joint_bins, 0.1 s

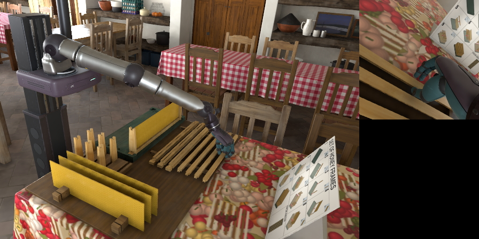R joints -17 104 47 18 97 -36 -128, 769 283 796, -1 0 -100, 100 1 -1, 23, tips 15 28 125, 24 66 125, 6 66 125, -10 40 66, -22 39 59. Torso joints 823. Base. Camera 1083 -804 1526, -41 79 -45, 88 48 5

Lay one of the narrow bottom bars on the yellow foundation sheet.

128 128 128 128 128 128 128 29 129 131 127 128 126 128 128 126 128 128 128 126 129 128 125 128 128 128 128
